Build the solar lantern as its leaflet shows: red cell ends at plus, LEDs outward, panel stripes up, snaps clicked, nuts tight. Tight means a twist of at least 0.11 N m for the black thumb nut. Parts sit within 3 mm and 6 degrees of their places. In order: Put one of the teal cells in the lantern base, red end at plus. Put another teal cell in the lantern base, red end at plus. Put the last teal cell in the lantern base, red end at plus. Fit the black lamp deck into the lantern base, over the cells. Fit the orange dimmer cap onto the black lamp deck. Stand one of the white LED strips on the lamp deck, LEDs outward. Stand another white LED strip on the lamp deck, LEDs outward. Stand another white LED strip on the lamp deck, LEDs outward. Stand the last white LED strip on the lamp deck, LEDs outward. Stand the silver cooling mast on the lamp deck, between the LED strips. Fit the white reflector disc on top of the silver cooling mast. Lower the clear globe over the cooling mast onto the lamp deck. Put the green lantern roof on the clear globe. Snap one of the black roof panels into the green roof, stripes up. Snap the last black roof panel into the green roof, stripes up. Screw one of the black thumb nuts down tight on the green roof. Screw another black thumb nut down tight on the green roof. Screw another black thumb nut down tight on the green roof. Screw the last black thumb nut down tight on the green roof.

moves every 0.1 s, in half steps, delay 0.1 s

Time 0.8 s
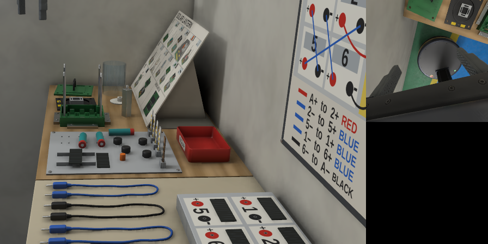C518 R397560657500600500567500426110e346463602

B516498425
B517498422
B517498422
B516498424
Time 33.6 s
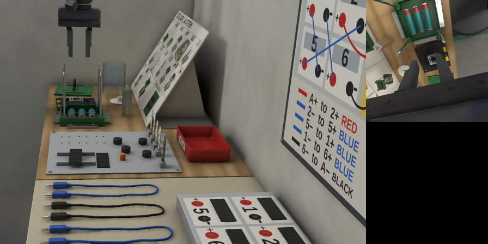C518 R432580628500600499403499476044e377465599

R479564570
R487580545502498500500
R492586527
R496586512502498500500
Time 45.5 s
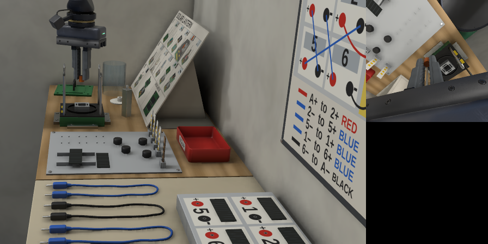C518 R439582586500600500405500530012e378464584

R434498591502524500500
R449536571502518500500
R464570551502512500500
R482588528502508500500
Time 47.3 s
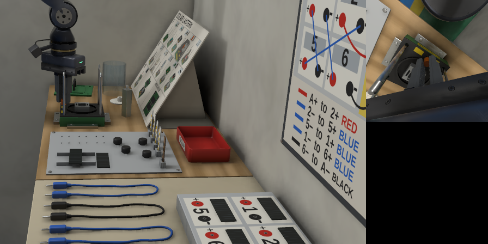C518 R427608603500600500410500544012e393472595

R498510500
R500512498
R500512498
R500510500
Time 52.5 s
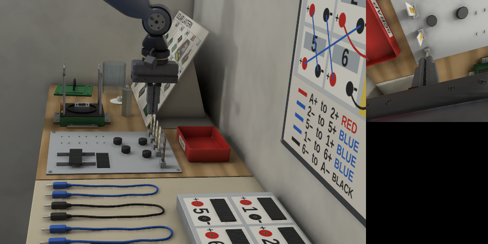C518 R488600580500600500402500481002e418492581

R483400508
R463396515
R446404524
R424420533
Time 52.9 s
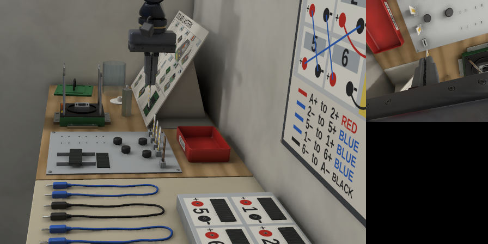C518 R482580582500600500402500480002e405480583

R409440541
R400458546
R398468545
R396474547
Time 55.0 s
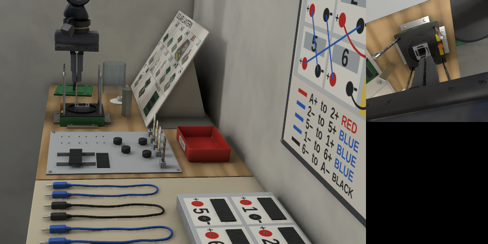C518 R435593604500600500402500481002e385467592

R498510500500500498500
R500510500
R500510498
R498510498
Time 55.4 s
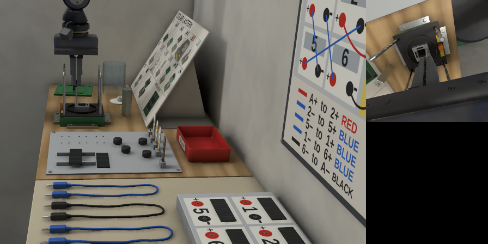C518 R435595605501600500402501481002e386468592

R498510498
R500508500
hold
hold
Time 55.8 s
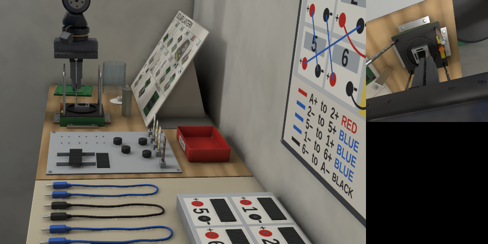C518 R435597604501600500402501481002e388469593

R498500498500500500510
R498500498500500500508
hold
hold
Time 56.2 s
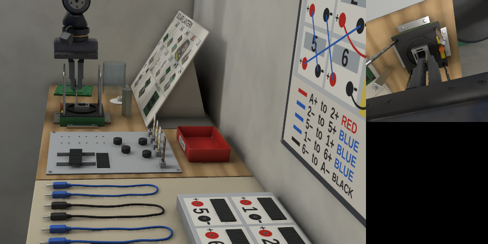C518 R435597604501600500402501481010e388469593

hold
hold
hold
R500472500
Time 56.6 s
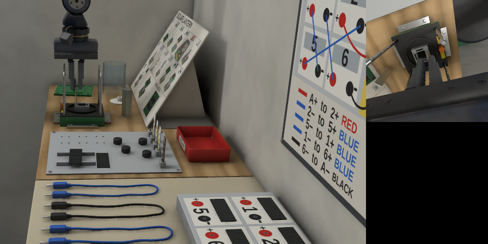C518 R435597604501600500402501481010e388469593

R505442497
R525422482
R548422465500500500507
R575446449
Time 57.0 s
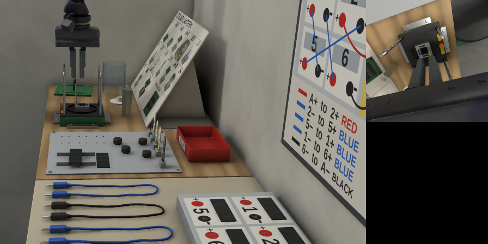C518 R437587603501600500402501481010e381466590

R592478437
R601500432
R603504431500498500500
R603506431
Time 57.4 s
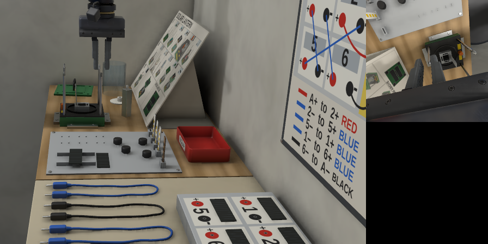C518 R459580589501600500402501480017e393471584

R601510432498500500500
R597518436498500500500
R590530441
R567554456
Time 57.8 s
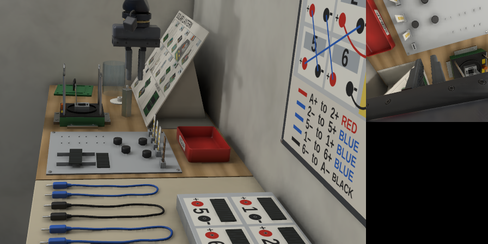C518 R481583575500600500402500479017e410484578

R545572470
R520568485
R505550495
R500526500
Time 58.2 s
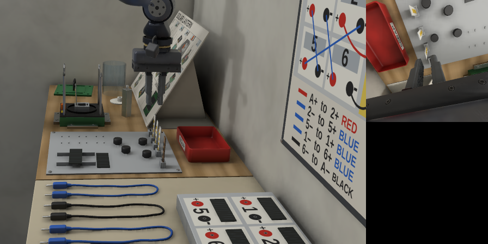C518 R489597569500600500402500480017e418493576

R498508500500500500500
R498500500
hold
R498500502500500500496
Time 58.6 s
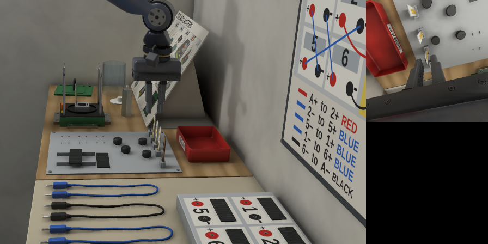C518 R489599569500600500402500480017e419494576

R500510500
R502518500
R502520500500502500500
R500516500
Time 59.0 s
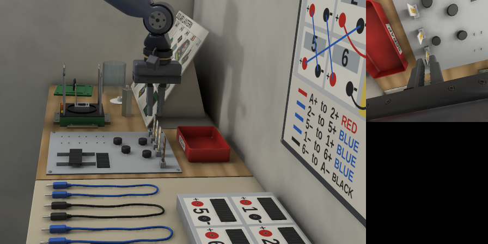C518 R490602569500600500402500480013e420496576

hold
hold
R498498500500500500487
hold
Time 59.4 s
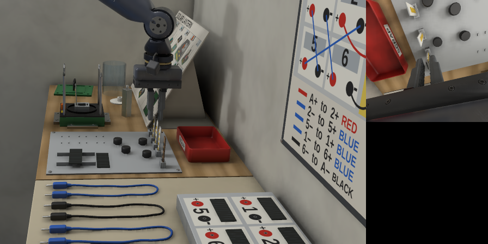C518 R490604569499600500402499480013e421497576

hold
hold
hold
hold
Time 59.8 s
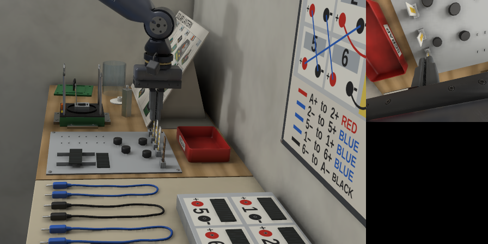C518 R490604569499600500402499480002e421497576

R498472500500498498500
R495442503500494498500
R482418511500472498500
R468412524500444500500
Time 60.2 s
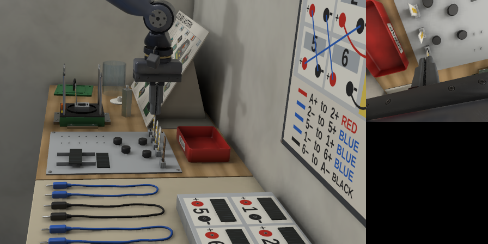C518 R489596570500600500403500476002e416491577

R456422534500422502500
R450442539500410502500
R450458539500406502500
R448462539500406502500
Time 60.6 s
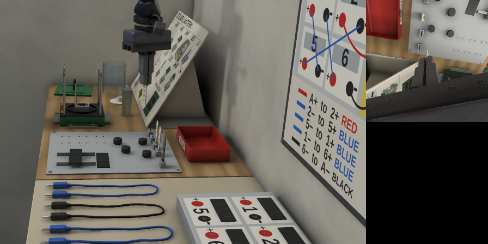C518 R481582576500600500427500431002e408482580

R447464541500404500500
R447464541500404500500
R447464541500404502500
R448464539500404502500
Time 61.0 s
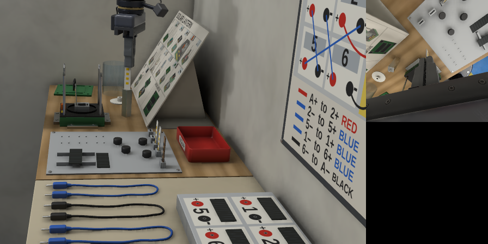C518 R469573586500600500499500400002e394472584

R448464539500404500500
R447464541500404500500
R450466539500404502500
R450470539500406502500
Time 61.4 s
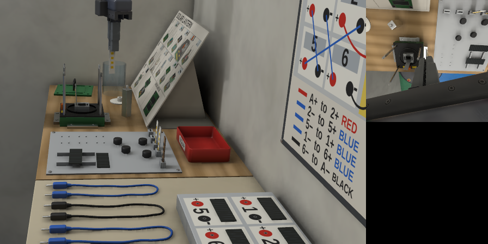C518 R458566595501600500565499424002e383466587

R448478539500404502500
R448492539500406500500
R452520537500410500500
R458546534500420500500
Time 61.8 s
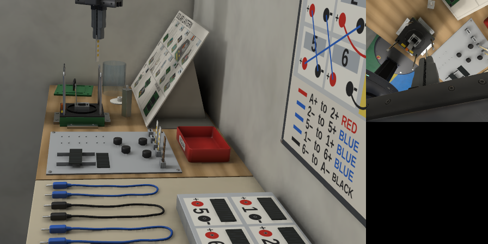C518 R447563603501600500599499485002e374463589

R472568522500446502500
R486582510502472502500
R496588501502490500500
R498584498
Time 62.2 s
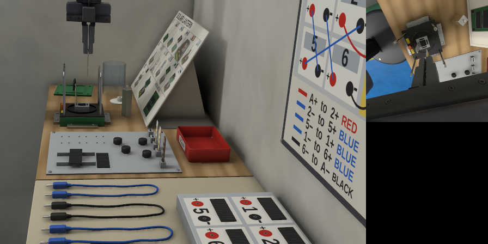C518 R442578608499600500598501520002e381466591

R498566500
R498548500
R500524498
R500508498
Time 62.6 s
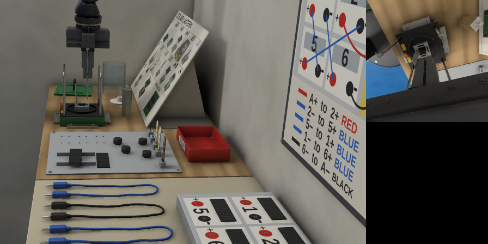C518 R442592607500600500598500520002e388469593

hold
R498498500
hold
R498504500
R500508498
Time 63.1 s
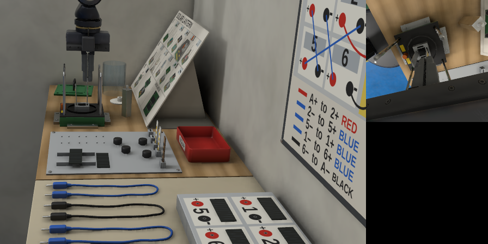C518 R442592607500600500598500519002e389470593

R500510498500500502500
R500510500
R500512500
R500510500
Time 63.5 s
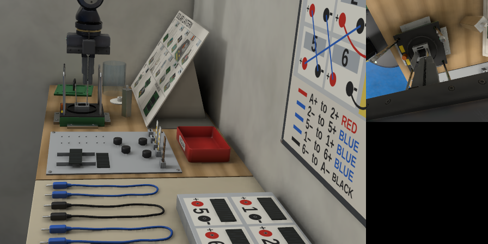C518 R442595608499600500598501519002e391471594

R498510498
R498510498
hold
R500502500
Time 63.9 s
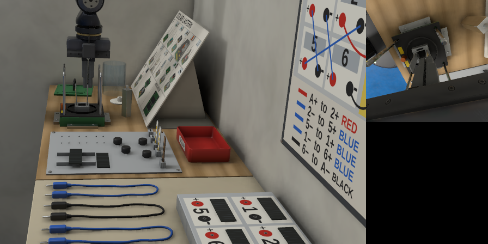C518 R442597607499600500598501519002e392472594

hold
hold
R498500498500500500510
R498500498500500500508
hold
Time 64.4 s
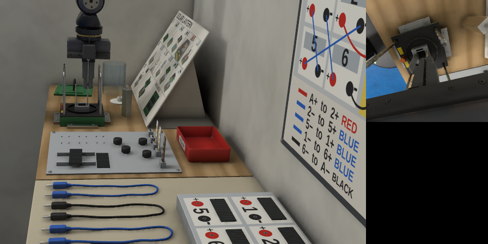C518 R442597607499600500598501519004e392472594

hold
hold
hold
hold
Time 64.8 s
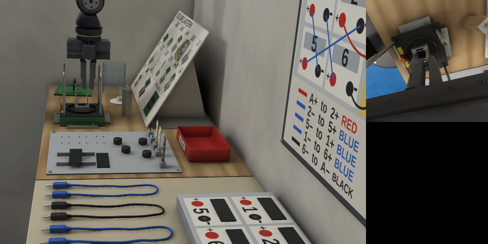C518 R442597607499600500598501519010e392472594

R500470498
R505440495
R522420475
R546420452500498500507
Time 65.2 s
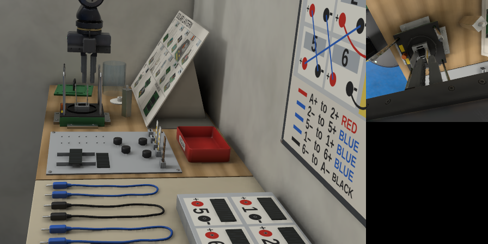C518 R443589606499600500598501520010e386468592

R569448430500496500500
R584480416500496500500
R590500410500496500500
R590506410498496500500
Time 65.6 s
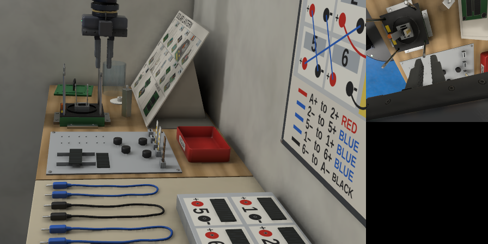C518 R459580591499600500598501522017e393472585

R591508408498496500500
R591510408500496498500
R588516410
R581528417498496498500
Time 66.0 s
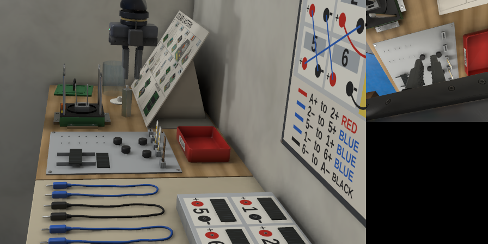C518 R479582572499600501597501525017e408482576

R562552437
R541572458
R521570479
R507554493
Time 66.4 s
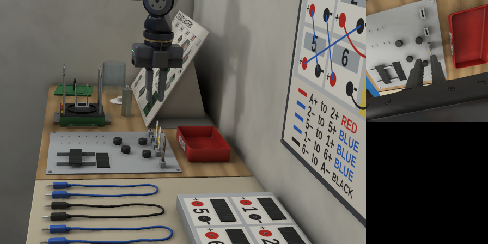C518 R491594559499600500596501526017e419495571

R500528500
hold
R498500500
hold
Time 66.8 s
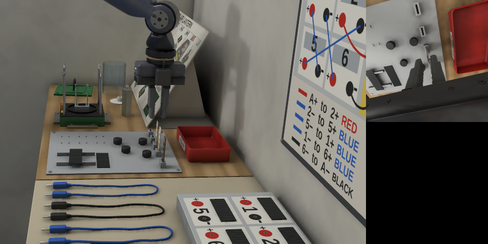C518 R492599559500600500597500526017e420497571

R498500500500500500496
R500508502500508500500
R502516502502514500500
R500520502
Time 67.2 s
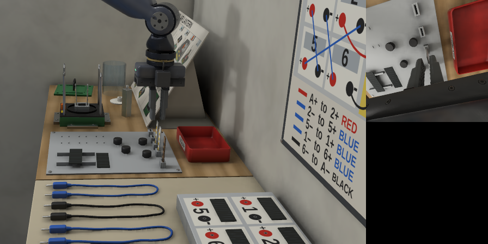C518 R492601559499600500598501521013e421498571

R498518500500504498500
hold
R498502500
hold
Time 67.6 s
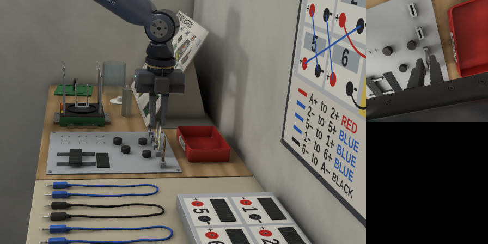C518 R492604559500600500598500519013e422499571

R498498500500500500487
hold
hold
hold
hold
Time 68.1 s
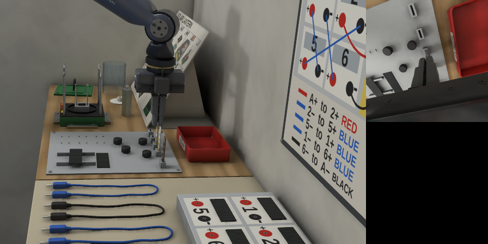C518 R492604559500600500598500519002e422499571

hold
R500470502
R497438504500502500500
R486408512500510500500
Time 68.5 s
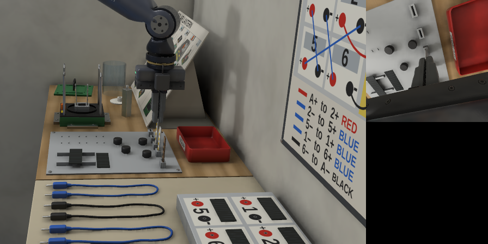C518 R492600559500600500598500519002e421498571

R470394524500522500500
R449398545500540500500
R432420563500556500500
R418440577500566500500
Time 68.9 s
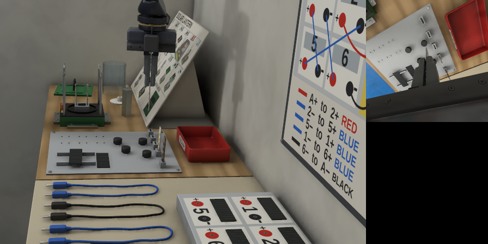C518 R484579567500600500600500497002e411485575

R411458582502572502500
R409466583502576502500
R406466585502578500500
R406468585502576500500
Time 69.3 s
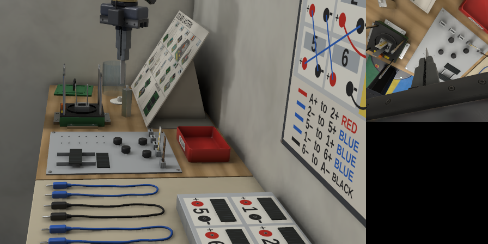C518 R463569587501600500579499439002e389469584

R409474583502576502500
R413490582502574502500
R418514577502568500500
R437548557502552500500
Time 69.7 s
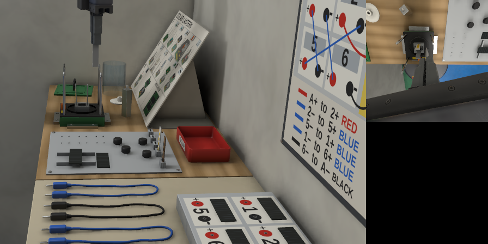C518 R444567604501600500537499407002e374463589

R458574538502536502500
R477590521502520502500
R491590509500508500500
R498572502
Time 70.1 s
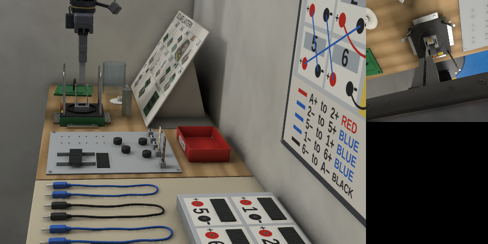C518 R438584610499600500520500402002e381466593

R498554500
R498528498
hold
hold
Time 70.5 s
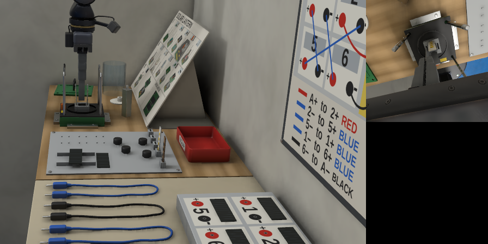C518 R438592610500600500520500402002e386468594

hold
R500502500
R500506500
R500510500
R498512500
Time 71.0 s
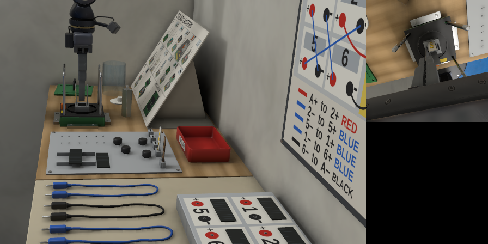C518 R438593610500600500520500402002e387469595

R498510500498500498500
R500510498
R500510498
R498510498
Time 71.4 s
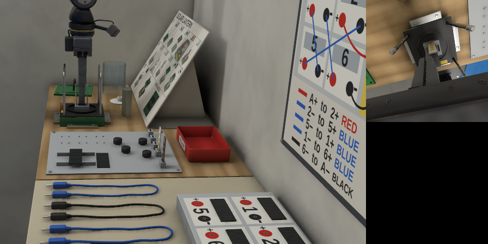C518 R438595610501600499520499402002e388470595

R498510500
hold
hold
hold
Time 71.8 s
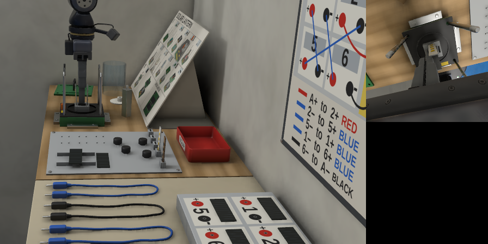C518 R438597610501600499520499402002e389470596

R498500498500500500510
R498500498500500500508
hold
hold
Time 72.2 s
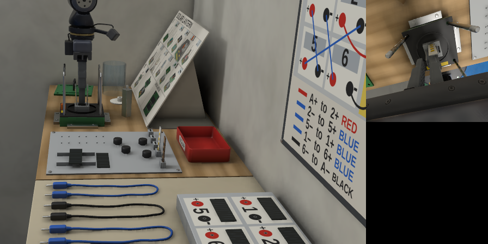C518 R438597610501600499520499402010e389470596

hold
hold
hold
R500470498500502500500
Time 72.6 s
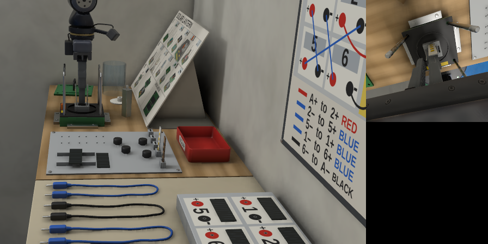C518 R438597610501600499520499402010e389470596

R505440493500506500500
R522420473502520500500
R544420450502536500507
R564446425500554500500
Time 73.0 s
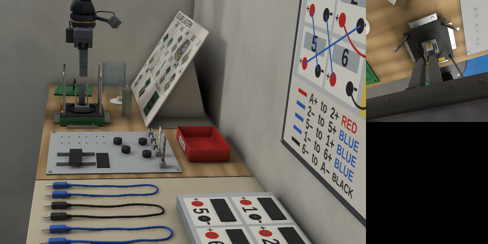C518 R440587607501600499513499401010e383467592

R578480411500566502500
R585500404500572502500
R586506400500574500500
R583506403500572498500
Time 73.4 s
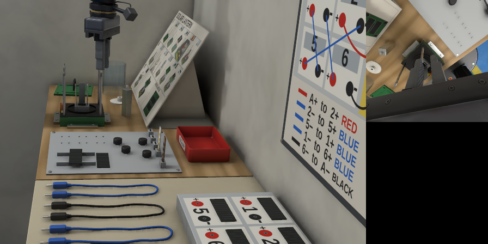C518 R459580587499600500461499408017e393471583

R583506403498572498500
R585506404498572500500
R585508404500572500500
R583514405500570498500
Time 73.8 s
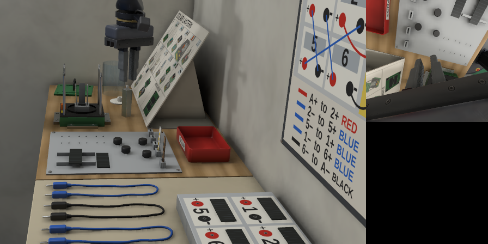C518 R475581569499600500423499436017e403478577

R576526414498564498500
R559550432498552498500
R541572456500536498500
R522570477500518498500
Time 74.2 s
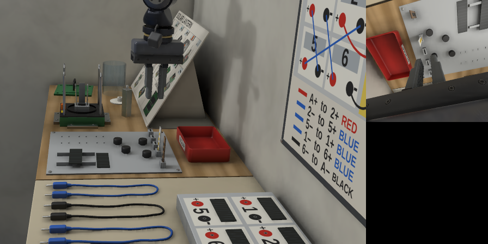C518 R492589549499600500402499482017e419496566

R507554493
R498528500498500498500
R498510502
hold
